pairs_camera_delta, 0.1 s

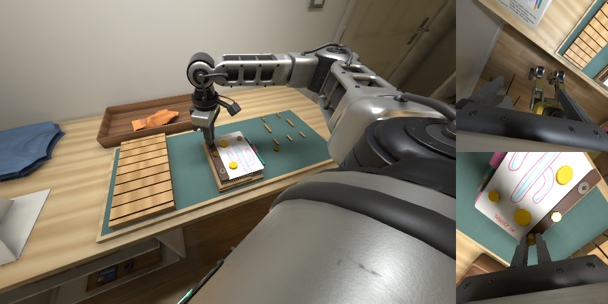R -59 -44 499, 0 67 74, -23 72 -66, 16. L -357 77 11, 0 67 74, 75 -49 44, 110. Base. Head -41 48. Camera 424, 0 -68 -74

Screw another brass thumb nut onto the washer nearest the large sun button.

R: position x=+0 y=+1 z=+1 rotation rx=-0.2 ry=+11.9 rz=+13.5 grip=-16 | L: position x=+0 y=+0 z=+0 | base forward=+0 left=+0 turn_left=+0.0
